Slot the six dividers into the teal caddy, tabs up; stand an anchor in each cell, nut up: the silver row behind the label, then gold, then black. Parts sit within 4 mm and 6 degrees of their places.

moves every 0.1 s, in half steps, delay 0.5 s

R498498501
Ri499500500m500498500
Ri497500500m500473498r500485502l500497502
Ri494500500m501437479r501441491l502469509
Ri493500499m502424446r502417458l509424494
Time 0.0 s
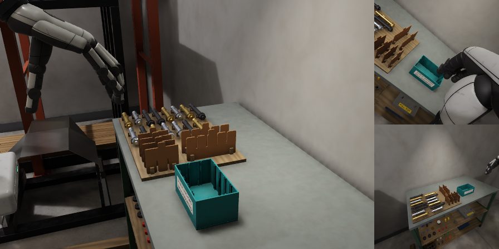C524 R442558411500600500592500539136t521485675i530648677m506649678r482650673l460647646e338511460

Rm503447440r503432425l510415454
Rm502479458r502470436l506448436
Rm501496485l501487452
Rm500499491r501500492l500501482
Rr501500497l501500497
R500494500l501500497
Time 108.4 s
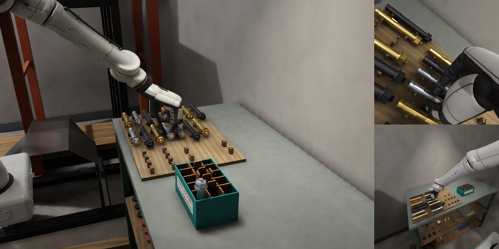C524 R480631532501600500595499530003t521549676i522583678m509563598r486557587l470557579e381509467

R500450497m500500496r499501497l500501497
R503444495m500501496r500502498
R515454483
R529466469499500498500
R546482449497500500500
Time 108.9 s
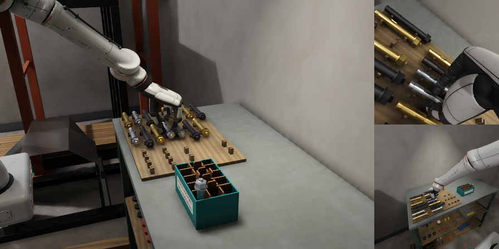C524 R479628532501600500595499530003t521549676i522584678m509563593r486558582l469559574e379508466

R564492433497500500500
R573498422497500500500
R574498420497500497500
R572496421497500497500
R571496422497500497500
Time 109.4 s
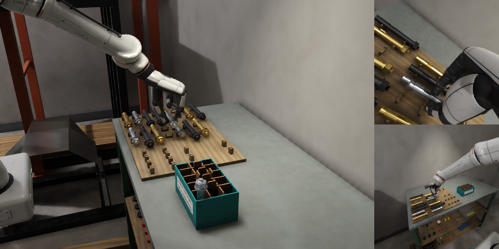C524 R486618526502600499595499531003t521549676i522584678m509564589r486560580l469559572e378507463

R567500427496500495500
R558506435
R539526456497502497500
R521544475
R504546492499500498500
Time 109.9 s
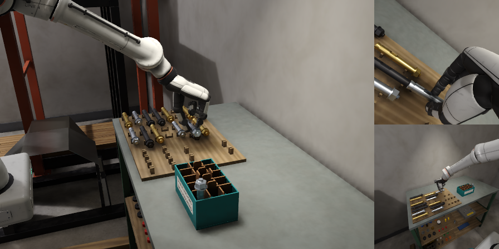C524 R506618505502600497595499531003t521549676i522584678m509564589r486560580l469559572e388510460

R497538497t502510497i502490497r500501499
R497526500t500504499i500497499r500501500
R497516500t500499500i500501500r500499500
R497504500t500499500i500501500r500499500
Rt500498500i500501500
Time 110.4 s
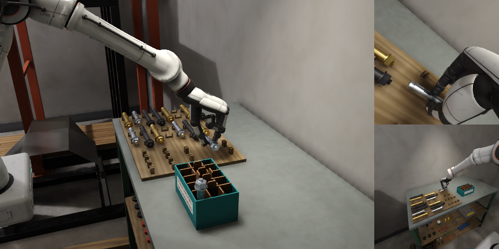C524 R516627495502600495595499531003t521549676i522584678m509564589r486560580l469559572e397514459

Rt500498500i500502500
Rt500494500i499506500m500499502r500500502l500499502
Rt500490500i499510500m500500503r500499505
R497500497m500498510l501497507
R501496486504500502500m500499506r500498509l501498505
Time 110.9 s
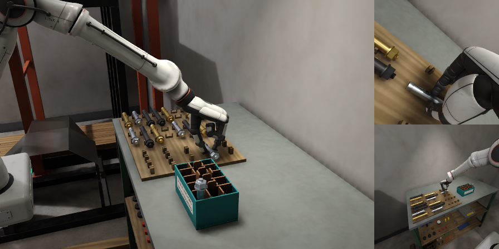C524 R516631495503600495595498531007t521547677i522586678m509564589r486560580l469559572e398515459

R507494471510500502500m499499509
R511494460m499500508r499499506l501498504
R512496457506500501500l501498504
R511498463503500500500r500500503
R509500470l500500502
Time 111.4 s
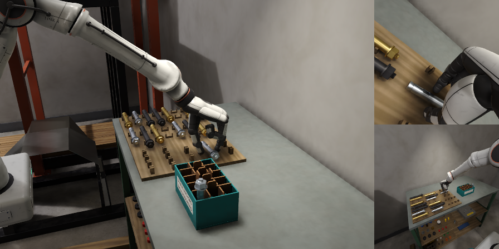C524 R516631494502600496595499531021t521537677i521596678m510562597r486558586l469556578e398515459

Rm500500501l500501502
R499498496
hold
hold
hold
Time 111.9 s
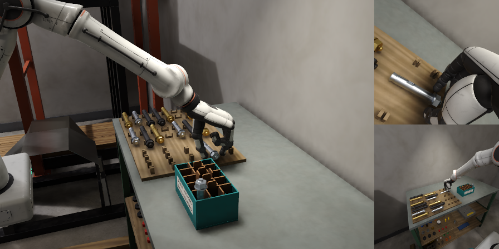C524 R519631485502600501595498531021t521536677i522597678m509562605r486557593l470554583e400516454

hold
R497498500
hold
R497498500
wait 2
R501502502500496500500
R504504502500494500500t500503500i500497500
Rt500505500i500494500
hold
R499496498500500500500t500504500i500494500
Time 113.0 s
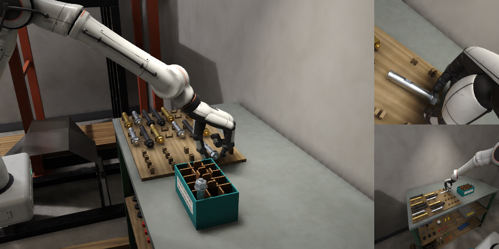C524 R519631484502600501595498531021t521536677i522597678m509561605r486557594l470555584e400516454

R499498498t500504500i500494500
Rt500504500i500494500
Rt500504500i500498500
Rt500504499i501493498m500500499r500500499
Rt501509497i502488496m500500496r500500496l501501497
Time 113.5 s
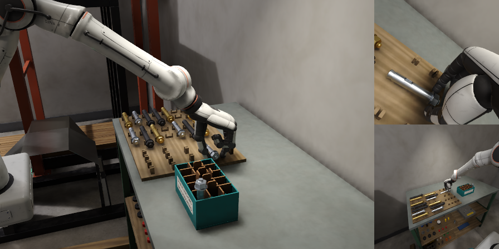C524 R519632485501600501594498534014t521541677i522591678m509561605r486557594l470555584e401516454

Rt501514496i502483495m500499495l501501496
Rt501514496i502485495m500500495r500500496
Rt501515496i502485495m500500495r500500496l501501496
Rm500500496r500500496
Rm500500496r500501496l500501497
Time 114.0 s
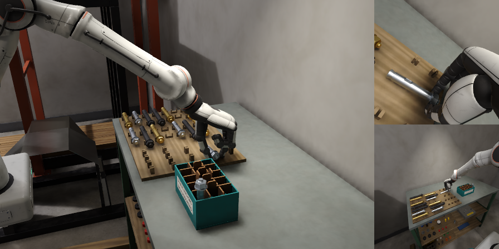C524 R520632485501600500594499534009t521544677i522587679m509562605r486557593l470555584e401516454

Rm500500496r499501496l500501497
R497496500
R497484503503500500500m500500496r499501496l500501497
R497470505507500502500
R495452509510500502500m500501496r500502497l500501498
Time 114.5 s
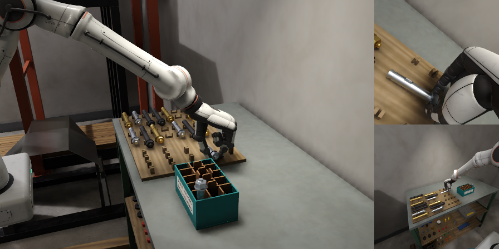C524 R520632485501600500594499534008t521545676i522586678m509562597r486557586l470557578e401516454

R491440518514500504500
R488434530514500504500
R484436541512500506500m500501499r499502499l500500499
R479444553508498504500
R477454560
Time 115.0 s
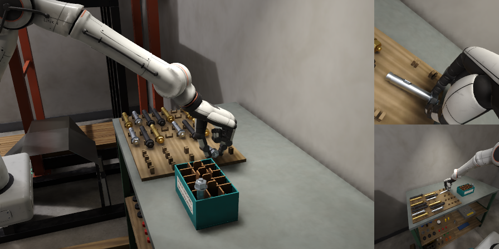C524 R519628486500600504594498534008t522545676i522585678m509562592r486558581l469559574e399515453

R477464560
R479470553
R486464537
R491452515
R495442491
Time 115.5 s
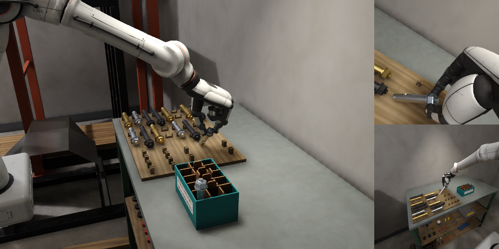C524 R515612497497599513594498534008t521545676i522585678m509564589r485561579l468559572e392511455

R495440468
R491442448497506500500
R480450437493514501500
R467460434487520500500
R458470436482526500500
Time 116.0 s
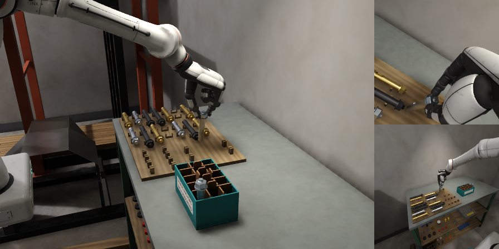C524 R511602507497599513594498534008t521545676i522585678m509564589r485561579l468559572e388509456

R454476440477530500500
R455476441477530500500
R455476438477532500500
R457476437477530500500
R463478429477528500500
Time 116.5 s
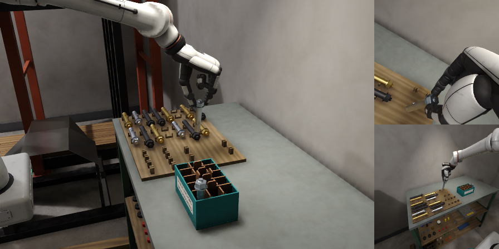C524 R506589492500600507598499522008t521545676i522585678m509564589r485561579l468559572e375505452

R472480417478528502500
R490486405484520503500
R509492397488512502500
R522498394
R529502396t503515496i502487497
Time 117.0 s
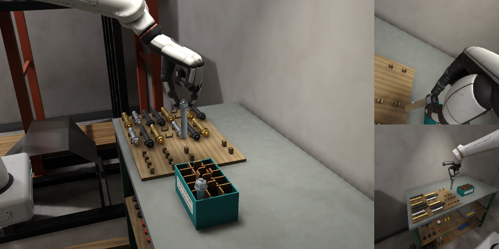C524 R494583474500599489600499493008t521545676i522585678m509564589r485561579l468559572e362502449

R532502400
R530500406
R524498421
R520498435
R513498456
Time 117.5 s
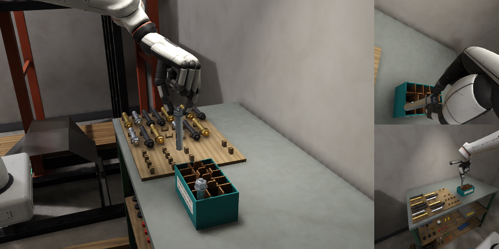C524 R495581447497598480598499479008t521545676i522585678m509564589r485561579l468559572e363502448

R507498471
R501498486
Rt500514496i502486495
hold
R498496501
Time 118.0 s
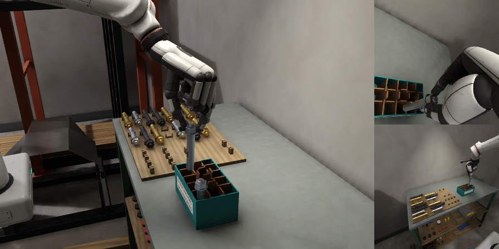C524 R502582425497598480598499479008t523546676i522586679m509564589r485561579l468559572e369503446

hold
hold
hold
hold
hold
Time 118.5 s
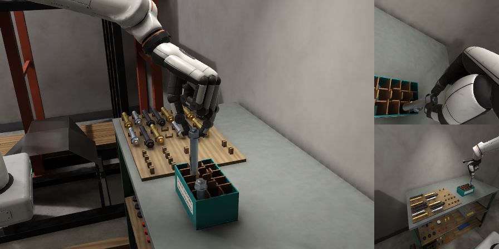C524 R503582422497598479598499479008t522546676i522585678m509564589r485561579l468559572e370503445

hold
hold
R497500497499500498500
R498504491499500496500
R497506490498500494500
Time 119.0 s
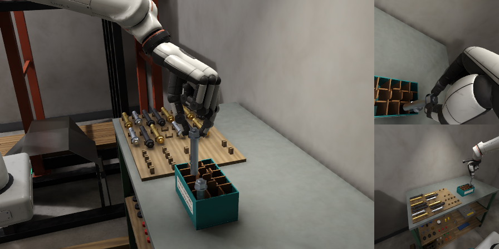C524 R503582422497598479598498479008t522546676i522585678m509564589r485561579l468559572e370503445

R498506491
R497520497499500498500
R499538498
R497556500
R497568500
R497570500
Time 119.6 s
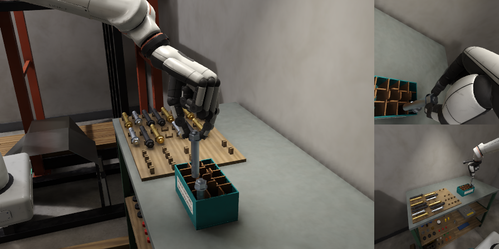C524 R503583421500598478598495479008t522546676i522585678m509564589r485561579l468559572e369503445

R498566501
R498550501
R498534501
R497520500
R497514500
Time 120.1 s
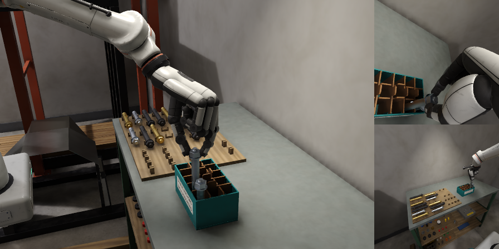C524 R503598420500597477598495480008t522546676i522585678m509564589r485561579l468559572e373504445

hold
R497502500
hold
hold
R497504500t500507498i501493498
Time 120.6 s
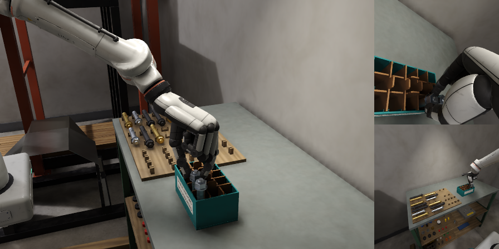C524 R503609420500597477598495480008t522546676i522585678m509564589r485561579l468559572e376505445

Rt501500500i500499500
Rt500499500i500501500
Rt500498500i500501500
Rt500498500i500502500
Rt500498500i499502500
Rt500492500i499510499m500498506r500498505l501498504
Rt500493500m500499506
Rt500496500i500506500m500499511r501496506l501497508
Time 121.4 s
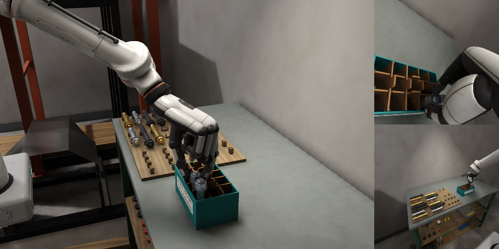C524 R503610420500597477598495480010t522544676i522587679m509564589r485561579l468559572e377505445

Rm499500506r500498507l501499505
Rm499501505r500499506l501500505
Rm500500503r500501505l501500502
Rm500500503r500500503l500500502
Rm500500503r500500503l500500502
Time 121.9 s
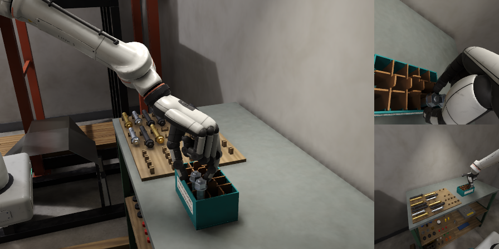C524 R503610420500597477598495480022t521536676i521596678m509562596r486558585l469557577e377505445

Rm500500503
R499490498m500500503l501499502
R499474498i499501500
R498458504
R499446514i500499500
R494456531500498500500i500499500
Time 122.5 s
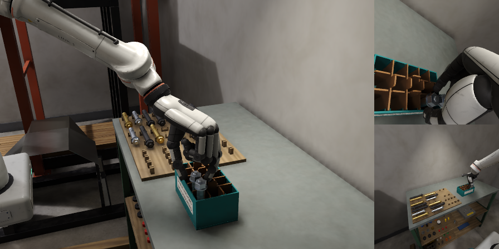C524 R503610420500597477598495480022t521536676i522596678m509562603r486557593l469556583e377505445

R492474553500494497500
R489490576500490497500
R486496597502486496500
R484500611501484494500
R482500618501484494500
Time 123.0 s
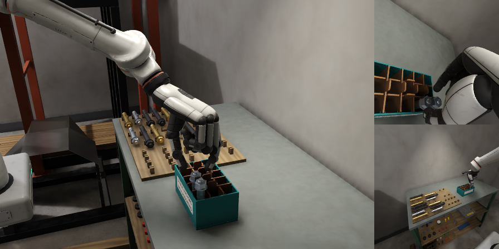C524 R503601422501597477598495480022t521536676i521597678m509562605r486557594l470555585e372504445

R482506618502482496500
R482514615503482495500
R484520613503482495500
R482526615503482495500
R484532613503484495500
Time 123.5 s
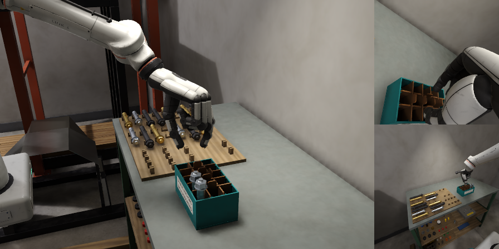C524 R500599447508597477599490491022t521536676i521597678m509562605r486557594l470555585e366503449

R483534612505484496500
R483534612505482496500
R485532608503482495500
R485534608503482495500
R485532608503482495500
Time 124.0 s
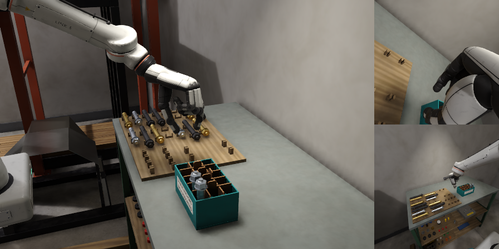C524 R497603479517596479598484507022t521536676i521597678m509562605r486557594l470555585e367503452

R486532597502484496500
R490532573502488496500
R494532546503492497500
R496530521
R498522504
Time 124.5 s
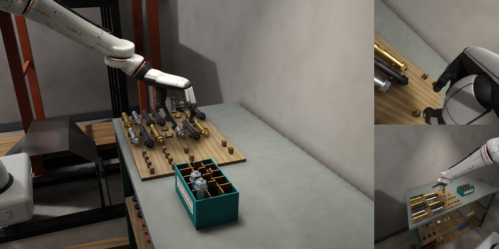C524 R493613510524596484595480523022t521536676i521597678m509562605r486557594l470555585e373505461

hold
R499500496
hold
hold
hold
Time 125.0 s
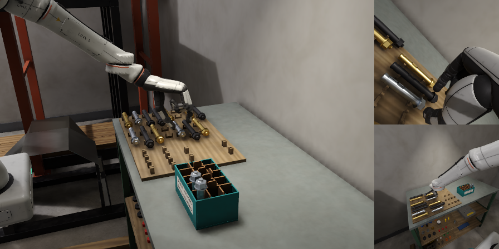C524 R492621525528595486593477530022t521536676i521597678m509562605r486557594l470555585e378508467

hold
R500498497
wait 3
R497504497i500498500
R497512497t500504499i500494499m500500499r500500499l500500499
R497516497502498499500t500502500i500497500m499500500r500501500l500501500
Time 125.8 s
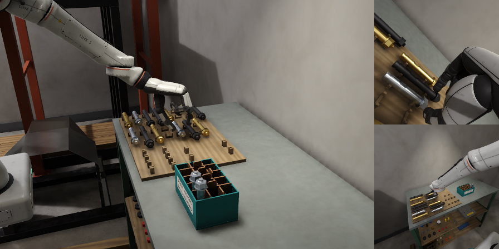C524 R492622525528595487593477530022t521536676i521597678m509562605r486557594l470555585e379508467

R497516497t500502500i500497499r500500499
R497518497t501507499i501493498m500500497r500500497l501501498
R499518498t500499500i499500500m500500501r500499500l501500500
R499518498t500503500i500497500m501500500r499500500l500500499
R499516498t499498501i499503501m500500502r500500502l500499501
R500510497t500502501i500497501
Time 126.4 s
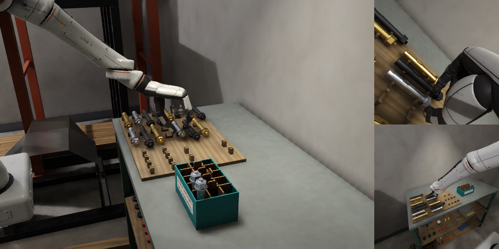C524 R492625525528595488592477530018t521539676i522593678m508562605r486557594l469556585e380508468

R503502500t500503500i500502500
R504498499t500505500
R504498499t500503499i500497499
Rt500507498i500492499m500500496r500501497l500501497
R502498499t501512496i501487497r500500496l501501496
